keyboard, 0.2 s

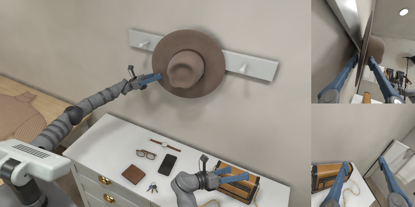R 340 866 601, 94 14 31, 33 -62 -72, 100. L 23 666 1067, 83 -49 -26, -35 -9 -93, 32. Camera 1201, 0 63 78, 100 0 0

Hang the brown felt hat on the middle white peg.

L> a3 f3 w6 k3 q5 j2 z7
